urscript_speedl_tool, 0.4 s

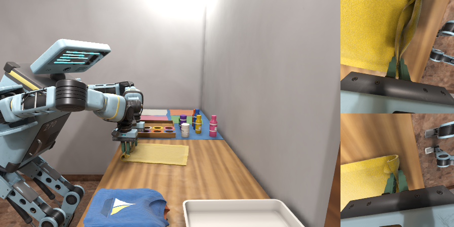R -207 436 1037, 1 100 5, -100 1 9, 9. L -189 437 1181, 0 100 -5, -100 1 8, 8. Base. Camera 455, 0 22 98, 100 -2 0

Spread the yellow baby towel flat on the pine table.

speedl(in_tool([-0.001, -0.001, -0.004, -0.22, -0.01, 0.02]), a=5) # right
rq_move(238) # right
speedl(in_tool([0.001, -0.001, -0.002, -0.22, 0.03, -0.02]), a=5) # left
rq_move(245) # left
set_base([0.000, 0.000, 0.000])
